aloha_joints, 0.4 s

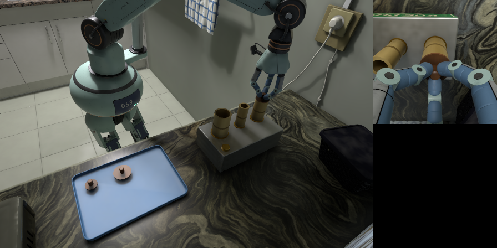R joints -16 42 57 -2 75 -24, 603 174 1045, -1 -1 -100, 76 65 -1, 8, tips 0 -11 146, 10 6 146, -12 6 146. Torso joints 290. Camera 806 -469 1453, -47 58 -67, 75 66 3
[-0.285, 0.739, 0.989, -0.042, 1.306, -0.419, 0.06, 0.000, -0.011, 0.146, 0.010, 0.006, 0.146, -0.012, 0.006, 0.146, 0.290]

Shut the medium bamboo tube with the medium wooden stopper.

[-0.284, 0.754, 1.003, -0.042, 1.277, -0.419, 0.00, 0.000, -0.003, 0.142, -0.001, 0.000, 0.139, -0.001, 0.000, 0.140, 0.289]
